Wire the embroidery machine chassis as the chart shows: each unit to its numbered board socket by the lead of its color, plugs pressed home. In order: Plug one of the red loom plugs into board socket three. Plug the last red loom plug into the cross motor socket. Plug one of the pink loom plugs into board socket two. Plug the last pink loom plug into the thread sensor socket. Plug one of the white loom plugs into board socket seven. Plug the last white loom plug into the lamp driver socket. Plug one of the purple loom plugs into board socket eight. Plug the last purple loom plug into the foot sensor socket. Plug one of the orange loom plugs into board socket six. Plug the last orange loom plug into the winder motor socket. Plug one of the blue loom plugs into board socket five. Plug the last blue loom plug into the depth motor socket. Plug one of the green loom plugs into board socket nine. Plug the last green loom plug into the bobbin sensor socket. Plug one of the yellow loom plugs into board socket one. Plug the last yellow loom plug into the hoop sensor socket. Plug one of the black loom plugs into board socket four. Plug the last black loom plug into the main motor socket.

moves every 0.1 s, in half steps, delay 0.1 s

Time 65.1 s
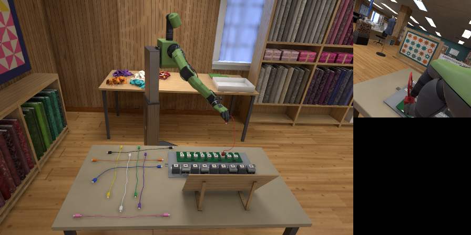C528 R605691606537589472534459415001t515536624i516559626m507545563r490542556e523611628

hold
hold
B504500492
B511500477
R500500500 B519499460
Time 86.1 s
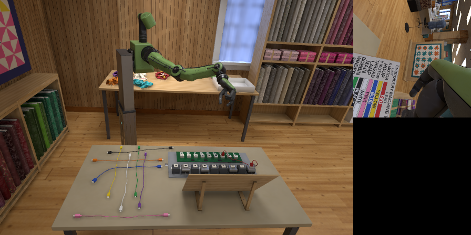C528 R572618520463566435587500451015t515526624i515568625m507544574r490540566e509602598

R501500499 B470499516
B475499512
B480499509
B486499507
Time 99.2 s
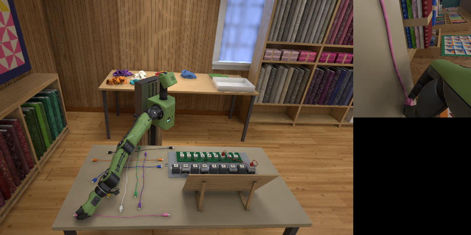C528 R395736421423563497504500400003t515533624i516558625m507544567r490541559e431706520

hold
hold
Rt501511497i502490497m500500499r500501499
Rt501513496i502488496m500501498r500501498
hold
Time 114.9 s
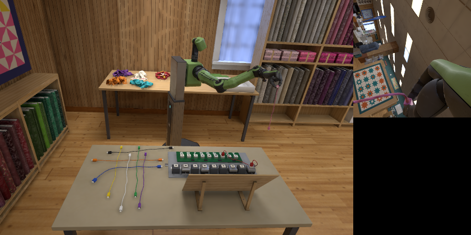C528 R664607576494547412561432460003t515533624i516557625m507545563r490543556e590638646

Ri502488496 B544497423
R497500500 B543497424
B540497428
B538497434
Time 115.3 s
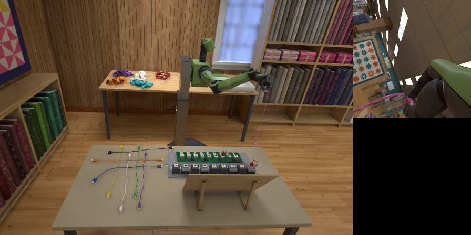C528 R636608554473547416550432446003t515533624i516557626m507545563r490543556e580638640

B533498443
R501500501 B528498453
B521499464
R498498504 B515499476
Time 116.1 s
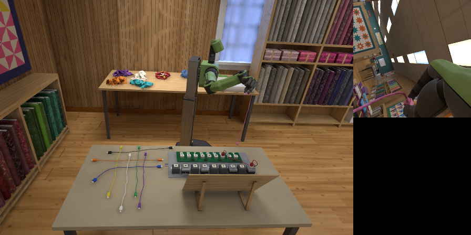C528 R609608541457547423539432438003t515534624i516557626m507545563r490543556e572638636

hold
B500500500
hold
hold
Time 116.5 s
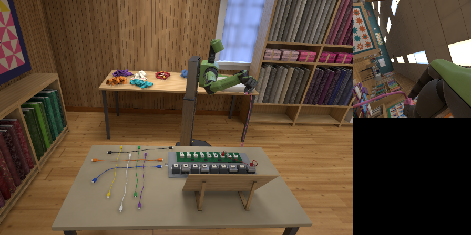C528 R609608541457547423539432438003t515534624i516557626m507545563r490543556e572638637

hold
hold
hold
hold
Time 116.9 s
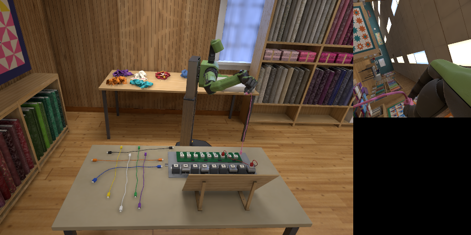C528 R609608541457547423539432438003t515534624i516557626m507545563r490543556e572638637

hold
hold
hold
hold
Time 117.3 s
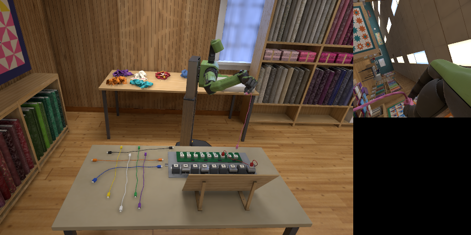C528 R609608541457547423539432438003t515534624i516557626m507545563r490543556e572638637

R506496530504504513500
R514492561508508529500
R516490592512510539500t502513496i502486495
R514492614514512544500t503516495i503484494
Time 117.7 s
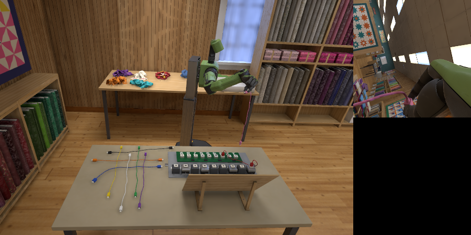C528 R610607547450544425544438435003t515534624i516557626m507545563r490543556e571637637

R515498624513510543500t503518494i503481492
R519508628510506537500t503521493i504479491
R534518624504498519500t503523491i504477489
R550528615497486500500t503526490i505475488
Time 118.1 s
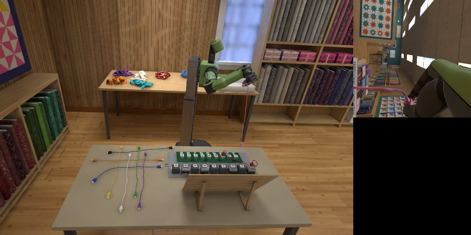C528 R614606573434532432555459427002t516534624i516557626m507545563r490543556e571637637

R565534598491476481500
R575536583487470466500
R574538567491466456500
R573542560497466453500
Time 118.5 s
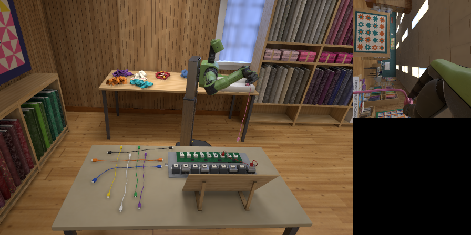C528 R628612595450533420561448440002t516534624i516557625m507545563r490543556e572639636

R573556555503466453500
R572574550508468454500
R564592542517474459500
R551606531522480465500
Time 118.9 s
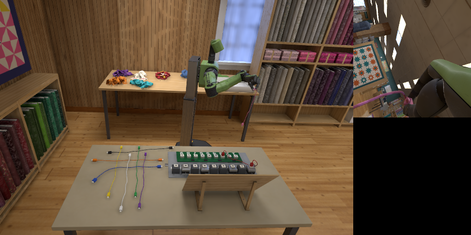C528 R645625607485545412552428454002t516534624i516557625m507545563r490543556e573644636

R536618518528490471500
R520622506529498478500
R506626495529504484500
R493624484527512485500
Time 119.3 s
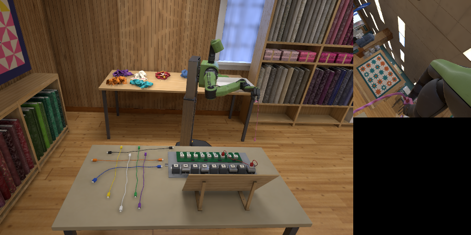C528 R654651611504562421541427445002t516534624i516557625m507545563r490543556e573649637

R478616465525522480500
R469604450522532474500
R464580435518538469500
R460558425512542466500
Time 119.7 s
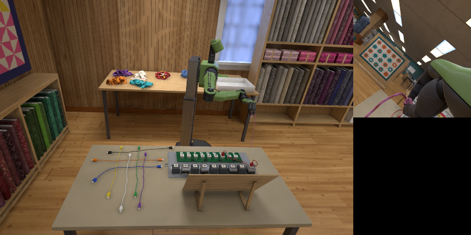C528 R650677605503574433520434427002t516534624i516557625m507545563r490543556e570655638

R459536421507544463500
R457522419503544462500
R456512421500544465500
R453506424500544465500
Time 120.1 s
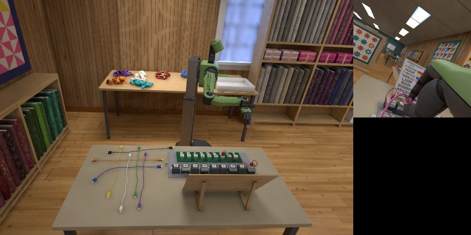C528 R641687588503578437478440423002t516534624i516557625m507545563r490543556e570662640

R450504426497546465500
R447502432497544465500
R447502438497544465500
R444506443497546465500
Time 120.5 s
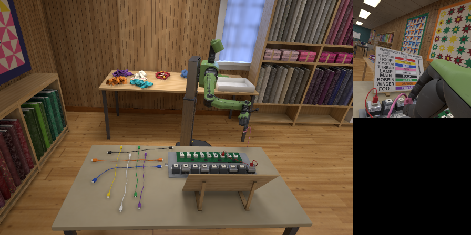C528 R629689569503576436435453441002t516534624i516557625m507545563r490543556e575667641

R442512450495546466500
R442520456497546467500
R442530464497546467500
R443540471498548469500t503523491i504477490r500501499
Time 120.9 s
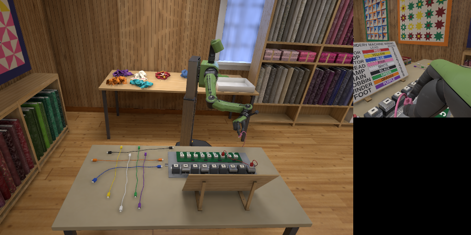C528 R618692559500575434411470466002t516534624i516557625m507545563r490543556e579669641

R445556483499546470500t503526489i505475488
R452570490501542475500
R468576498501528483500
R486570502499512490500
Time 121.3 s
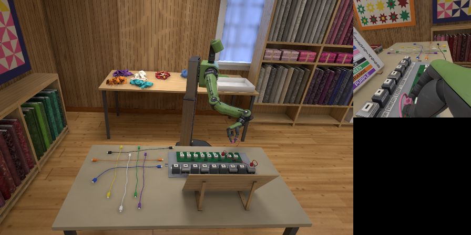C528 R606704555495576435400491498002t515534624i516557625m507545563r490544555e586672642

R496544504t503522491i504478490
Rt502514495i503485494
Rt502511497i502488496
R500498500501500499500
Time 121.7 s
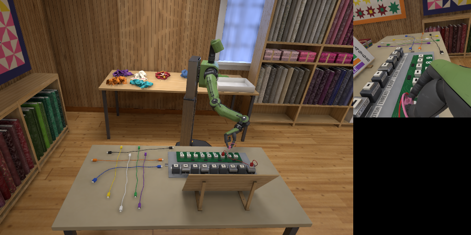C528 R604714555494575435400496504002t515534624i517557626m507545563r490544555e588676644

hold
hold
R500500503500500500500t501513496i502487495
hold
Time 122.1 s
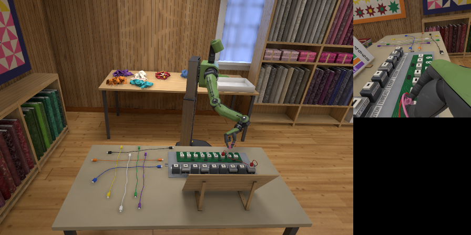C528 R604714555495576435400496504003t515533624i516557626m507545563r490544555e588676644

hold
R500498500
hold
hold
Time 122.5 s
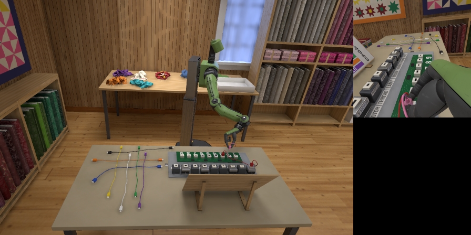C528 R604714555494576435400496504003t515533624i516557626m507545563r490544555e588676644

hold
hold
hold
hold
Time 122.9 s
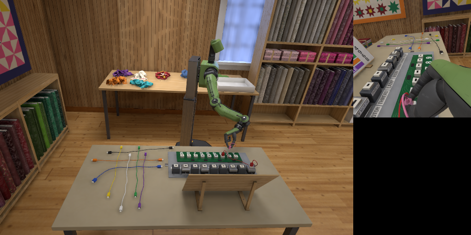C528 R604714555494576435400496504003t515533624i516557626m507545563r490544555e588676644

R507512510503496503500
R512524519503494506500
R509536516501494501500
R503538503500494497500
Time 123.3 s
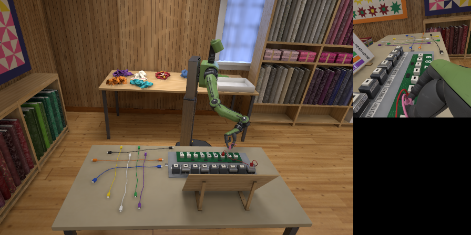C528 R606717557495577436400494502003t515533624i516557626m507545563r490544555e588677645

R500530486500494494500
R499518470500492492500
R497506470502494493500t501514496i502485495
R495500480500498494500
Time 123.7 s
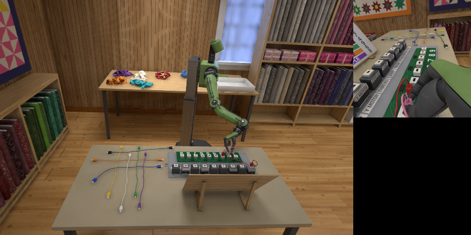C528 R606723554500577436400498497003t515533624i516557626m507545563r490544555e589679645

R496498490t502513496i502487495
Ri502486495
R500498500t502514496
hold
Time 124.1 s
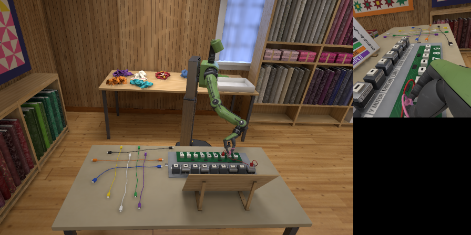C528 R605723551503577436400500496003t514533624i516557626m507545563r490544555e590678645

hold
hold
hold
hold
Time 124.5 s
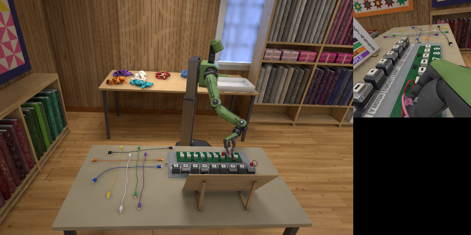C528 R605723551503577436400500496003t514533624i516557626m507545563r490544555e590678645

hold
hold
hold
hold
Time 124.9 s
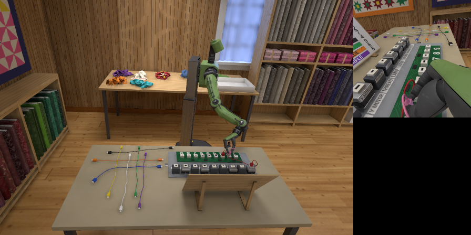C528 R605723551503577436400500496003t514533624i516557626m507545563r490544555e590678645

hold
R500502500500506494500
R500506500500512489500
R500508500499510490500
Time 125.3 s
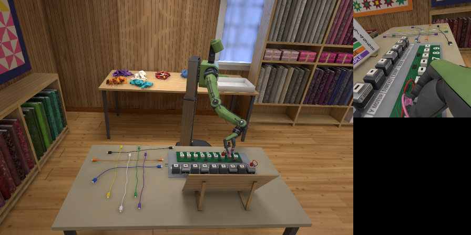C528 R605723551503577436400502498003t514533624i516557626m507545563r490544555e591677645

R501508501
R501506504t502513496i502487495
R503504506t502514496i503486495
R505504506t502517495i503484494
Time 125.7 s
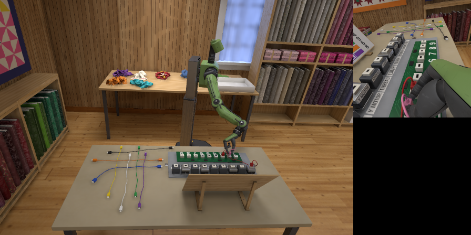C528 R606725552503576435400506502003t515533625i516557626m507545563r490544555e593677645

R505504506501500501500t502519494i503481493
R504502507t503521492i503479491
R504502507t503523491i504476489
Rt503526490i505474488
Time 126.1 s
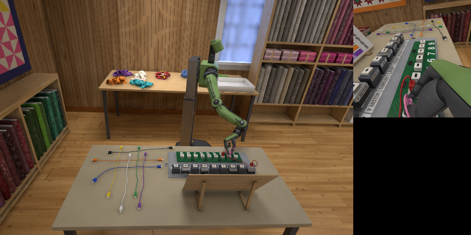C528 R606725553503576436400505502002t514534624i516557626m507545563r490544555e592678645

R499504501500500500500
R499504499
R499504496500498500500
R499506493
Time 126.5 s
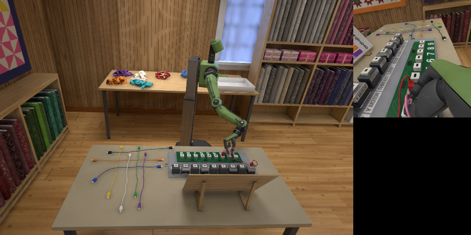C528 R606725553503576435400505502002t514534624i516557626m507545563r490544555e592678645

R497510494503496500500
R499512496501496501500
R499512499
hold
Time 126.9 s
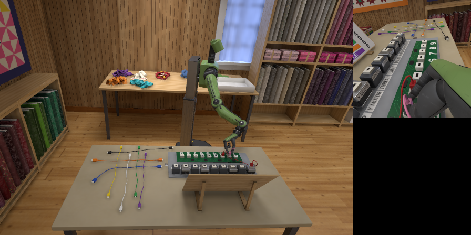C528 R606725552504576435400505500002t514534624i516556626m507545563r490544555e592678645

hold
hold
hold
hold
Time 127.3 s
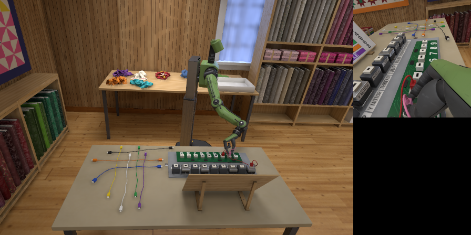C528 R606725552504576435400505500002t514534624i516556626m507545563r490544555e592678645

hold
hold
hold
hold
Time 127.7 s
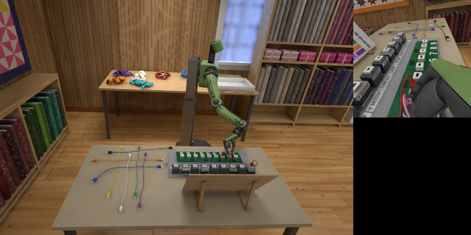C528 R606725552504576435400505500002t514534624i516556626m507545563r490544555e592678645

hold
hold
hold
R499514499501498501500t504532485i506468483
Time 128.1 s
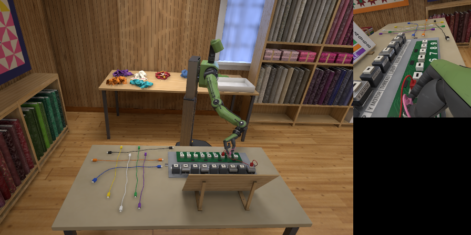C528 R606725552504576435400505500002t514534624i516556626m507545563r490544555e592678645

R499518499501496501500t505534484i507467482
R499520499501496501500
R499522499503494503500
R499526499503494503500
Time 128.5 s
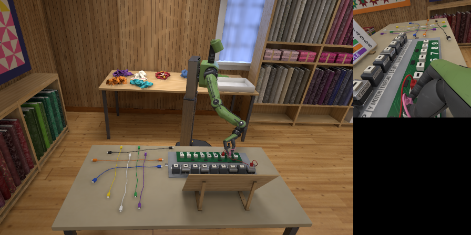C528 R606726552505576435400505498001t515534624i516556626m507545563r490544555e592678646

R497524497501496501500
R499524499501496501500
R499528499503494503500
hold
